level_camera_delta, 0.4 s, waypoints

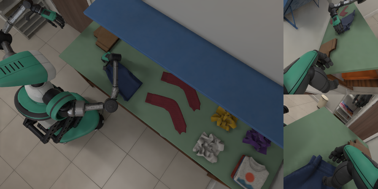R -272 1192 593, 0 100 -1, -79 0 61, 55, tips 15 12 124, 21 81 125, 4 82 126, -12 82 122, -28 84 109. L -644 1072 848, 16 99 -4, -96 17 23, 43, tips 15 -18 124, 21 -76 126, 4 -76 125, -13 -76 121, -27 -78 109. Base. Camera 1219, 0 96 27, 100 0 0

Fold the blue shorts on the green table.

R501513500500500500501t500500500i500500500m500500500r500500500l500500500 L500500500500500500501t500501500i500500500m500500500r500500500l500501500 B500500500
